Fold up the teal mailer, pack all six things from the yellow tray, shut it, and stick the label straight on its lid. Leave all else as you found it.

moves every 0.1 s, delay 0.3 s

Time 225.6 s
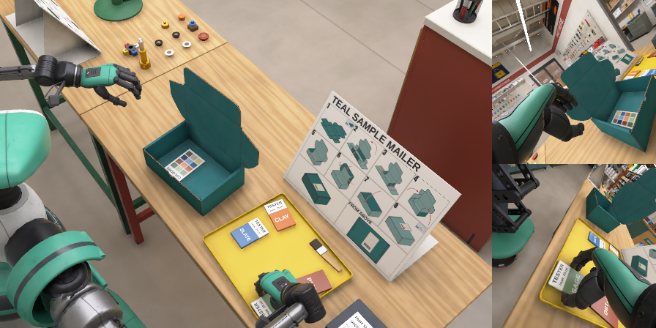C552 R516801377500600501449499586054t515510624i523578625m506579625r490540564l479539557e467739309 L421752504557582505418557493037t515479624i521427625m504427625r488427621l473425609e291736496

Rr500500497l500500498
Rr500500497l500500498
hold
R499499500r500501497l500501498
R500494500
R500483501
R500470501r500501499l500501499
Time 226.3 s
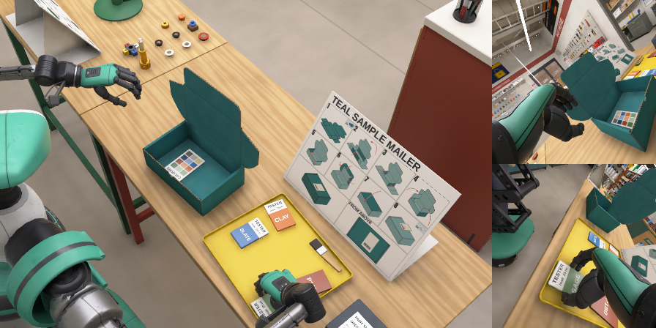C552 R516801377500600501449499586053t515510624i524578625m506579625r490540559l479539554e466739309 L421752504557582505418557493037t515479624i521427625m504427625r488427621l473425609e291736496

R499472500
R499485499
Rr499501499l500501499
R501500500
hold
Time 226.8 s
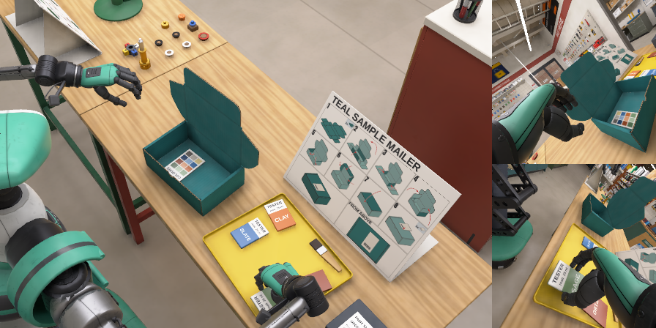C552 R516791377499600502449498586053t515511625i524578625m506579625r490541557l478541552e466738308 L421752504557582505418557493037t515479624i521427625m504427625r488427621l473425609e290736496

R499490504500499500500
R496471511
R492465524500497500500
R487476538500495500500
R484488548499495500500
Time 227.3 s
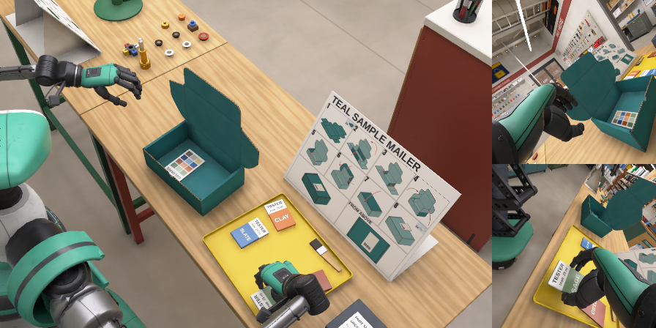C552 R516787378499600502449498586053t515511625i524578625m506579625r490542556l478542551e466738309 L421752504557582505418557493037t515479624i521427625m504427625r488427621l473425609e291736496

R483493551499495500500
R483493552500494500500
R483492551501494500500
R483492551501494500500e516498532
R483493551501495500500
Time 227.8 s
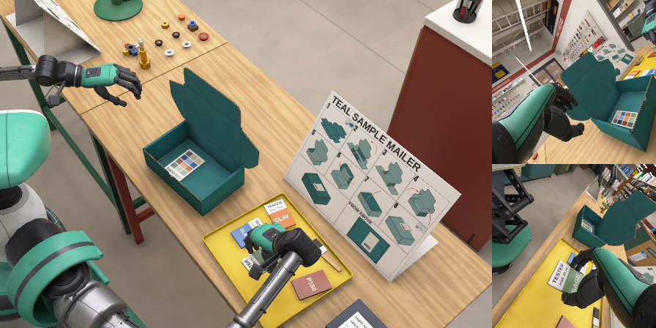C552 R509777400499600501441499581053t515511625i524578625m506579625r490542556l478542551e475738321 L421752504557582505418557493037t515479624i521427625m504427625r488427621l473425609e291736496

R482493551500495500500
R480494550500495500500
R477495549501496500500
R474497547501497500500e506497535
R470499545
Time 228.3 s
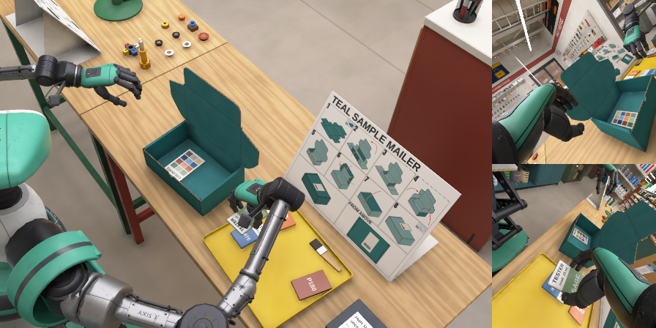C552 R499774428499600501433499574053t515511625i524578625m506579625r490542556l478542551e483738341 L421752504557582505418557493037t515479624i521427625m504427625r488427621l473425609e291736496

R467501542500499499500
R464504540
R464505540e499499531
R470515535e498502526
R479532525e498510518
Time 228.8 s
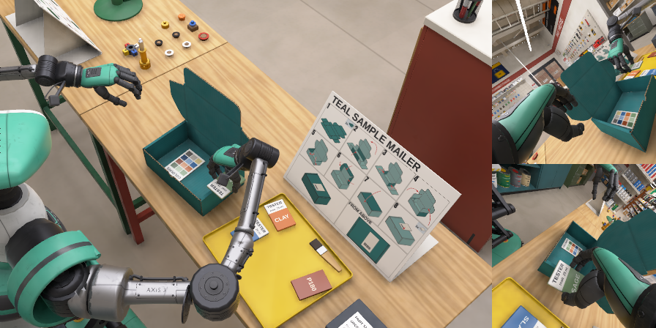C552 R484773453499600500430499571053t515511625i524578625m506579625r490542556l478542551e485738360 L421752504557582505418557493037t515479624i521427625m504427625r488427621l473425609e291736496

R488546514e498518510
R495552507e498521505
R498544503e498518502
R499527500e499511500
R500512500
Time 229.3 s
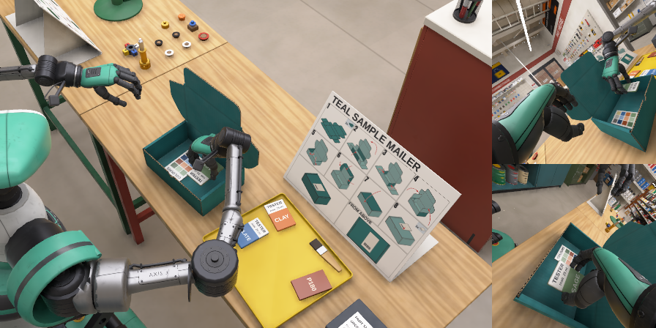C552 R472788467499600500430499571053t515511625i524578625m506579625r490542556l478542551e484743370 L421752504557582505418557493037t515479624i521427625m504427625r488427621l473425609e290736496

R500509499
R500507499t501508500i499496500m500497500
Rt499500500i500499500m500499500
Rt500499500i500501500m500501500
Rt500499500i500502500m500502500
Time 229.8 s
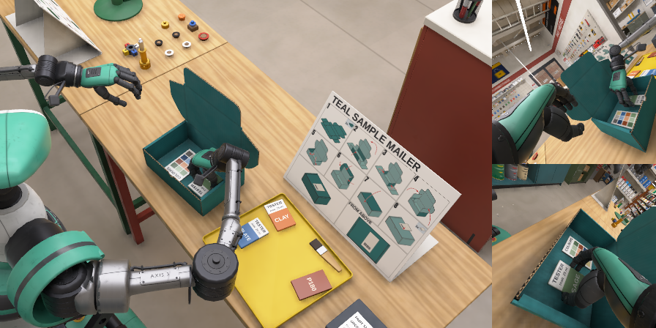C552 R472800468499600501430499572053t515511625i524578625m506579625r490542556l478542551e484747370 L421752504557582505418557493037t515479624i521427625m504427625r488427621l473425609e290736496

Rt500499500i500503500m500503500
Rt500498500i500503500m500503500
Rt500495500i500506500m500506500r500500503l501498502
Rt500497500r500499504l500499503
Rt500499500i500504500r501497505l501498506
Rr500499506l500500504
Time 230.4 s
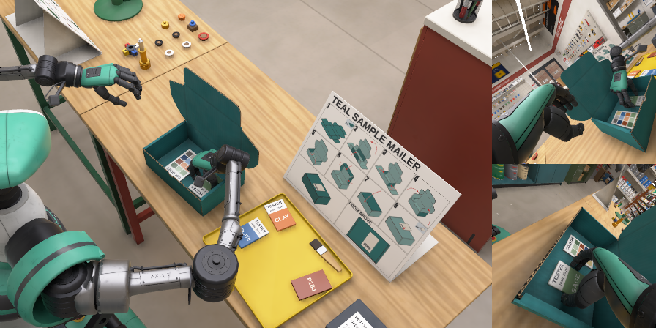C552 R472801468499600501430499572060t515507625i524582625m507583625r490542556l478542551e484747370 L421752504557582505418557493037t515479624i521427625m504427625r488427621l473425609e291736496

Rt500501500l500500502
Rr500501503l500500502
R500491500r500500502
R500474500r500500502
R500471500l500500501
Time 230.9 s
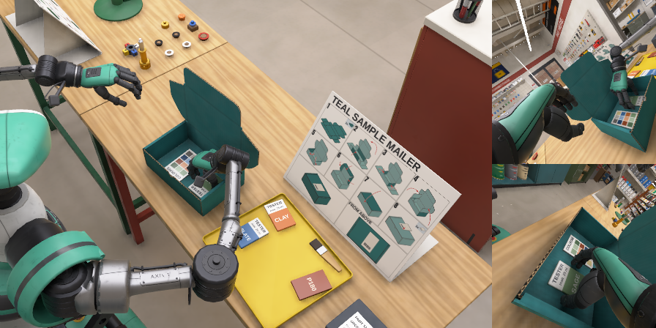C552 R472801468499600501430499572066t515506625i524587625m507587625r490540564l478540556e484747370 L421752504557582505418557493037t515479624i521427625m504427625r488427621l473425609e291736496

R500484500
Rl501500501
hold
hold
R500477500t500499500i500502500m500502500l500499501e501489500
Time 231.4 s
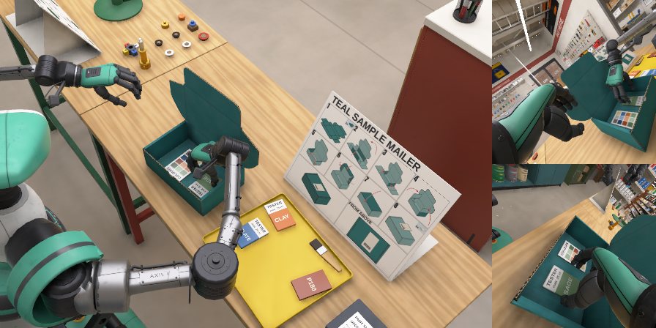C552 R472792468499600501430499572066t515506625i524587625m507587625r490540566l478540558e484744369 L421752504557582505418557493037t515479624i521427625m504427625r488427621l473425609e290736496

R501456498e501481499
R508455488e502482491
R517467476e503488482
R525481466e503495473
R530489461e501498467
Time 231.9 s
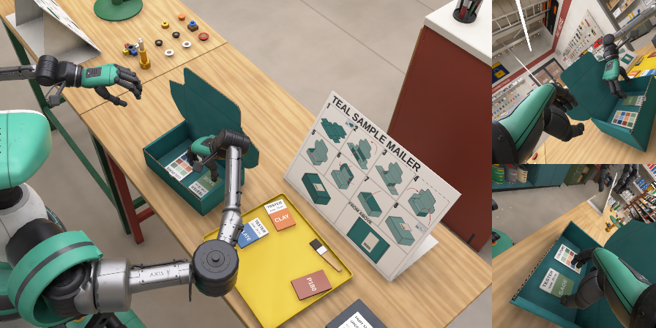C552 R473780467499600501430499571068t515505625i524588625m507589625r490540566l479539560e485739368 L421752504557582505418557493037t515479624i521427625m504427625r488427621l473425609e290736496

R531493458e499499465
R531495457500501500500e498500466
R531499458500504501500e497501467
R532504459499507501500e495502467
R531512461499511500500e493503467
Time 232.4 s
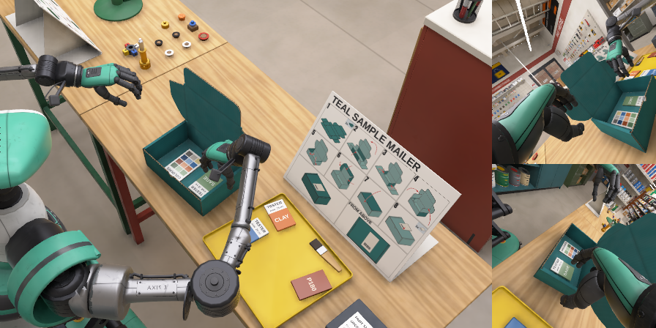C552 R487772447499600502430498572069t515505625i524589625m507589625r490540566l478539560e485737351 L421752504557582505418557493037t515479624i521427625m504427625r488427621l473425609e290736496

R528521464499513500500e491505467
R518534475500510500500e493507477
R509542488500506500500
R503529496
R501510499
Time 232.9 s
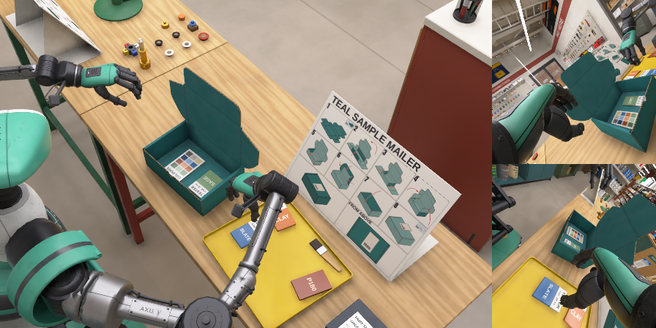C552 R502779427499600502444498583069t515505625i524589625m507589625r490540566l478539560e481739334 L421752504557582505418557493037t515479624i521427625m504427625r488427621l473425609e291736496

R500500500
hold
R500503500
R501517502
R503531503
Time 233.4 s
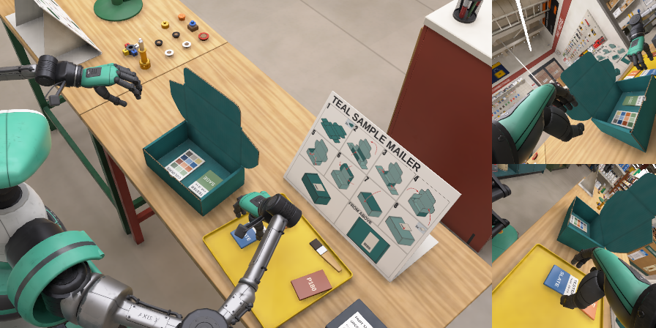C552 R504789425499600502447498584069t515505625i524589625m507589625r490540566l478539560e481741333 L421752504557582505418557493037t515479624i521427625m504427625r488427621l473425609e291736496

R502527502
R501515501
R500509500
R499508500
hold
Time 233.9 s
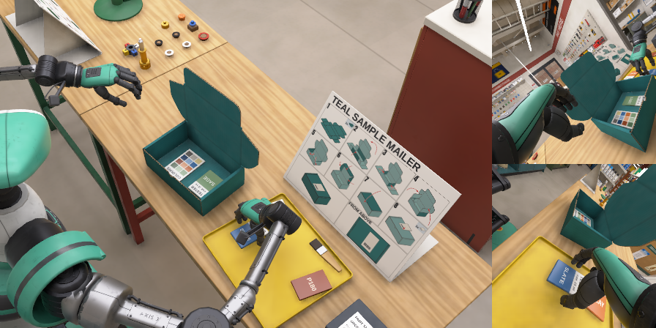C552 R505799426499600502446498584069t515505625i524589625m507589625r490540566l478539560e481744334 L421752504557582505418557493037t515479624i521427625m504427625r488427621l473425609e291736496

R500504499
hold
Rt501502500i500497500m500497500
Rt500508500i500491500m500492500
Rt500512500i500488500m500488500
R500503499i500488500m500488500
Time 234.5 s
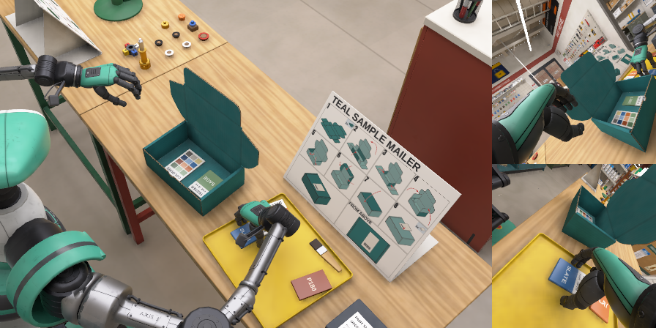C552 R505801426499600501446499584069t515504625i524589625m507589625r490540566l478539560e481745335 L421752504557582505418557493037t515479624i521427625m504427625r488427621l473425609e290736496

Rt500512500i500495500m500495500
Rt500501500i499500500m499500500
Rt501507500i499498500m500498499r500500499l500500499
Rt501512499i499495499m500495498r500500497l501500497
Rt501516499i500493499m500493498
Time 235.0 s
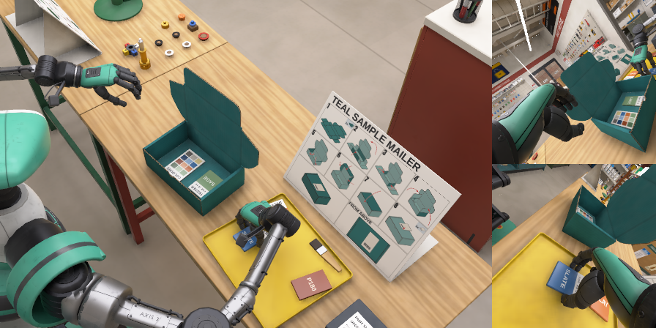C552 R505801426500600501447499584055t515507624i524577625m506578626r490540566l478539560e481745334 L421752504557582505418557493037t515479624i521427625m504427625r488427621l473425609e291736496

Rr500500497l501501497
Rt501517499i500493499m500493499r500500497l501501497
hold
Rt501518499r500500497l500500498
Rr500500497l500500498
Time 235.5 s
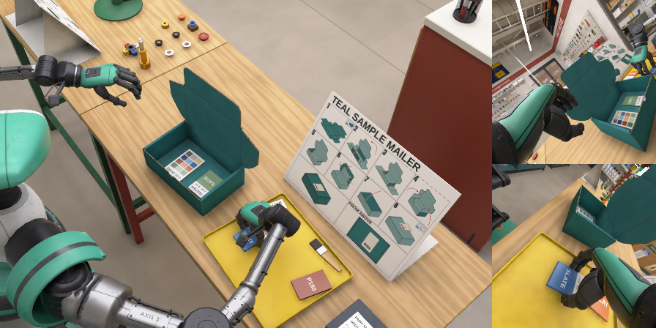C552 R505801426500600501446499584054t515507624i524576625m506576625r490540562l479540556e481745334 L421752504557582505418557493037t515479624i521427625m504427625r488427621l473425609e291736496

R499502500
R500497500r500501497l500501498
R500489500
R500476500
R499469500500500500500
R499477500r500501499l500501499
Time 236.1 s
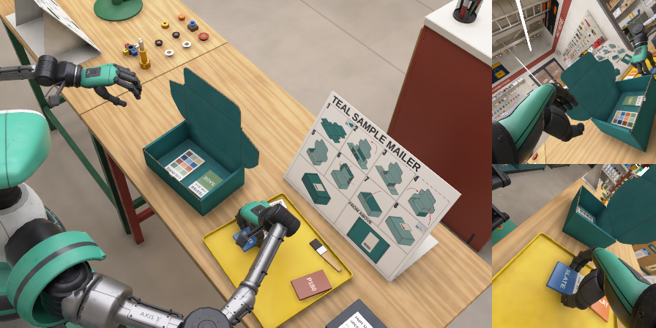C552 R505800426499600501446499584053t515508624i524576625m507576625r490541558l479540552e481744334 L421752504557582505418557493037t515479624i521427625m504427625r488427621l473425609e290736496

hold
hold
Rr499501499
R500496501
R497478505500498500500e502492504
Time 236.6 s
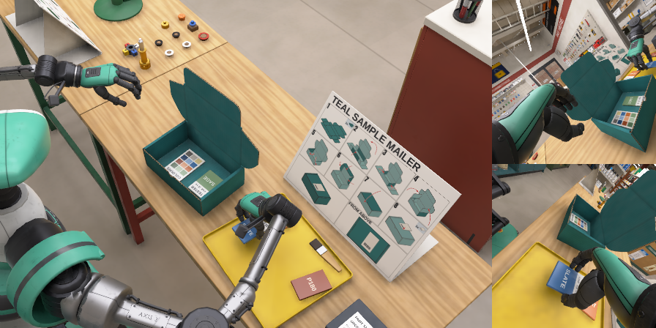C552 R505790426499600501446498584053t515508624i524576625m507577625r490542556l478542551e481743334 L421752504557582505418557493037t515479624i521427625m504427625r488427621l473425609e290736496

R493461510500495500500e504487510
R485461522500490500500
R477470533500487500500
R470482540500488500500
R467489541500492500500
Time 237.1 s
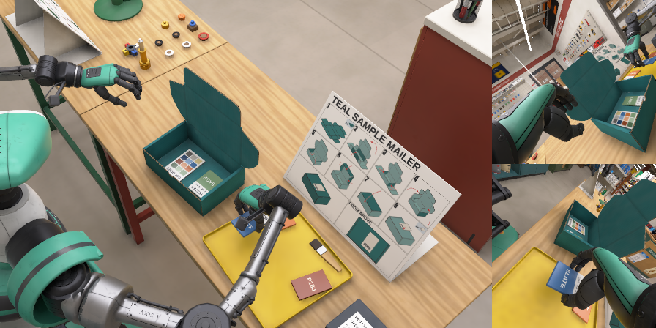C552 R503780429499600502442498582053t515508624i524576625m507577625r490542556l478542551e483739339 L421752504557582505418557493037t515479624i521427625m504427625r488427621l473425609e291737496

R465495540e503496531
R464499539500499500500e501496529
R463501539e500498530
R463502539e499499532
R464502539e497498533
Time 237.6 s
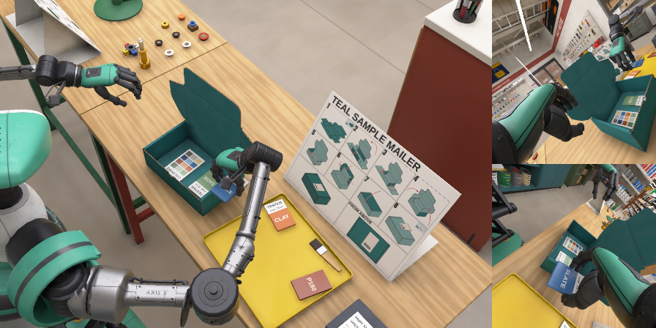C552 R486773450499600501430499572053t515508624i524576625m507577625r490542556l478542551e485737357 L421752504557582505418557493037t515479624i521427625m504427625r488427621l473425609e291736496

R464501539e495498534
R463502539e492498536
R464507537e491500536
R472520531
R481537522
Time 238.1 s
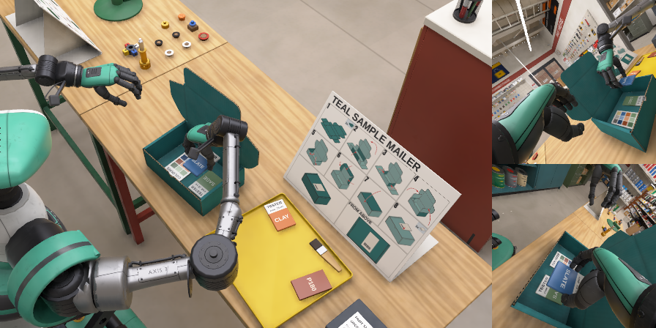C552 R467774472499600501430499572053t515508624i524576625m507577625r490542556l478542551e483736376 L421752504557582505418557493037t515479624i521427625m504427625r488427621l473425609e291736496

R490547513
R496549506e496520506
R499535502
R500518500
R500511499
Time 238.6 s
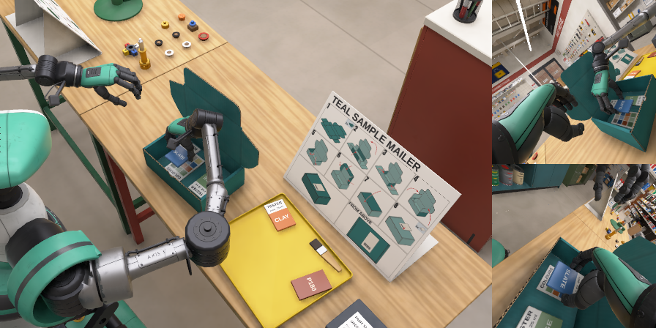C552 R455790485498600500430499572053t515508624i524576625m507577625r490542556l478542551e480744386 L421752504557582505418557493037t515479624i521427625m504427625r488427621l473425609e291736496

R501509499t501513499i499495499m499495499
Rt500504500i500498500m500498500
Rt500499500i500501500m500501500
Rt500499500i500501500
Rt500498500i500502500m500502500
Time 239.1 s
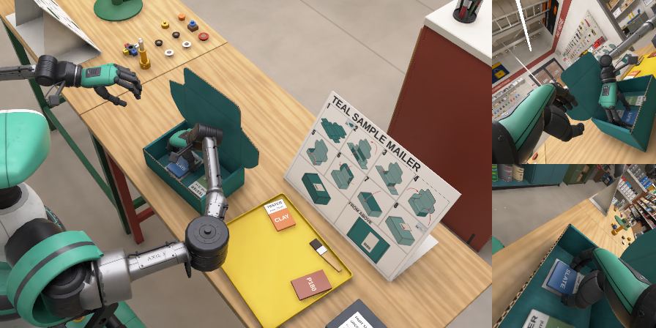C552 R455799485499600501430498572053t515508624i524576625m506577625r490542556l478542551e479746386 L421752504557582505418557493037t515479624i521427625m504427625r488427621l473425609e290736496

Rt500498500i500502500m500502500
R500500500t500495500i500507500m500507500r500499501l500499501
Rt500497500i500509500m500508500r501497503
Rt501500500m500507500r500498506l501498505
Rt500503500r500499505l501499503
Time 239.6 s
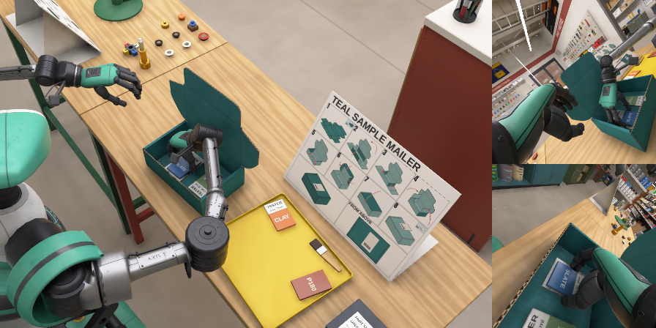C552 R455799485499600501430498572059t514505624i524579625m507579625r490542556l478542551e479746386 L421752504557582505418557493037t515479624i521427625m504427625r488427621l473425609e290736496

Rl501499503
Rt500502500r500500502l500499504
R499497500r500500502
R499483500t500501500r500500502l500500504
R500470500r500500502
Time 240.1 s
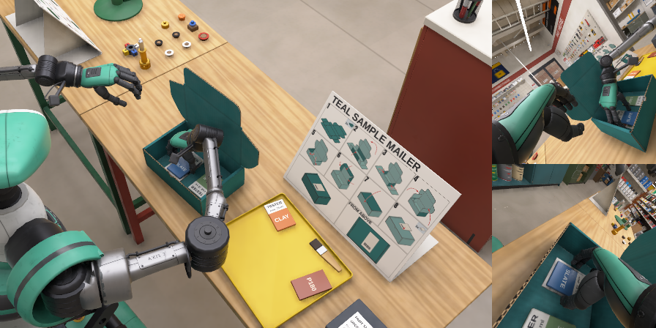C552 R455799485499600501430498572067t515505624i524587625m507587625r490540562l479540555e479747386 L421752504557582505418557493037t515479624i521427625m504427625r488427621l473425609e290736496

R501476499r500500502
R500491499r500500502
hold
hold
hold
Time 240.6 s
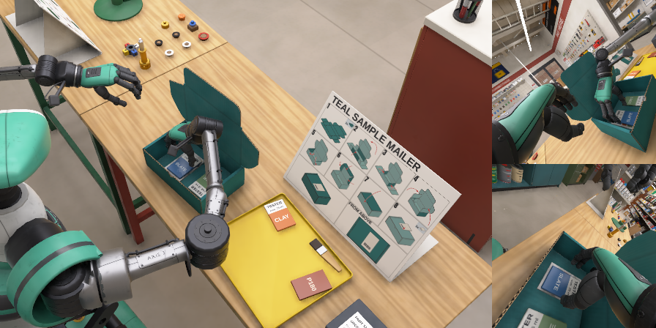C552 R455791485499600501430498572066t515506624i524587625m507587625r490540565l478539560e480743386 L421752504557582505418557493037t515479624i521427625m504427625r488427621l473425609e290736496

R500481499500508500500t500499500i500502500m500502500e504486494
R501464497500516500500
R505461492500519499500
R509469487500520500500
R516481481500520500500
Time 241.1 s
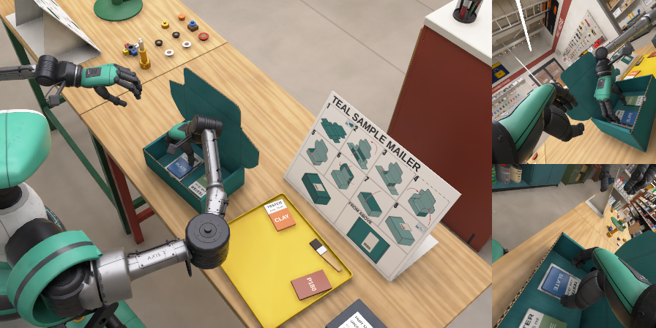C552 R455785485499600501436498577067t515506624i524588625m507588625r490540566l478539560e481738384 L421752504557582505418557493037t515479624i521427625m504427625r488427621l473425609e291737496

R521491475500519500500
R524496472499519500500e505489464
R525496471499520500500
R525497470500520500500
R525498470500519500500
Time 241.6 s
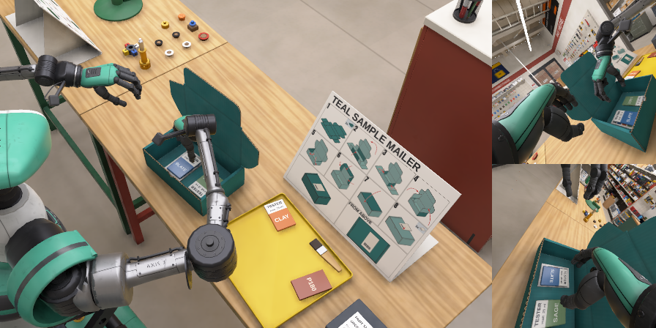C552 R463774475500600502468498595069t515505624i524589625m507589625r490540566l478539560e485731367 L421752504557582505418557493037t515479624i521427625m504427625r488427621l473425609e290736496

R525497471499519500500
R525497471499519500500
R525497471499519500500
R525497472500519500500
R526498475500519500500e495499478
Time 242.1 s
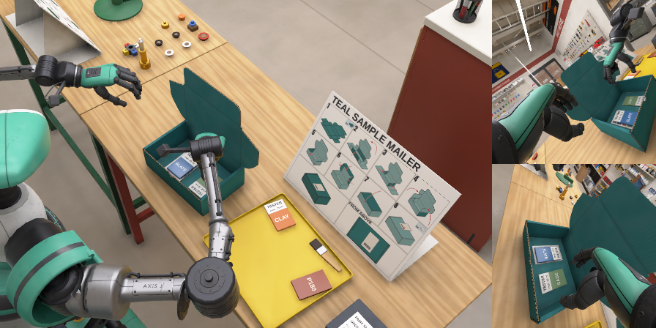C552 R477772459500600502504498600069t515505624i524589625m507589625r490540566l478539560e484729348 L421752504557582505418557493037t515479624i521427625m504427625r488427621l473425609e290736496

R527499478499519500500e495496481
R527500482499520499500e496498487
R528500486499520499500
R529503489499519500500
R530504491500519500500
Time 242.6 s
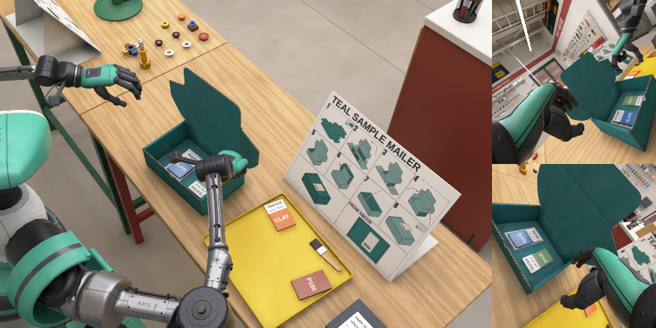C552 R491772445500600502539498592069t515505624i524589625m507589625r490540566l478539560e482729337 L421752504557582505418557493037t515479624i521427625m504427625r488427621l473425609e290736496

R530504493500519499500
R530504495499519499500
R530504495499520499500
R530504495500520499500
R530507495500519500500
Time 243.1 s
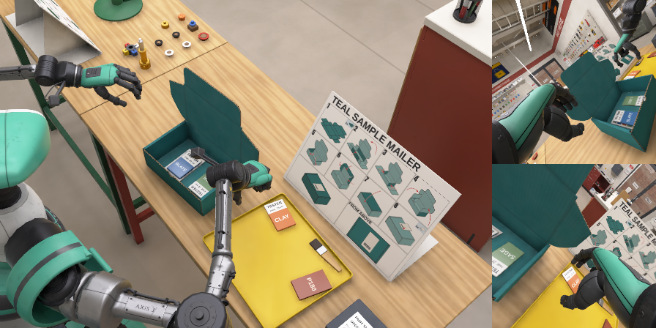C552 R507773440501600502570498572069t515505624i524589625m507589625r490540566l478539560e482730337 L421752504557582505418557493037t515479624i521427625m504427625r488427621l473425609e290736496

R529514495500518500500
R521530496500514499500e503505510
R511541498500508499500e502507506
R504530499
R501510500
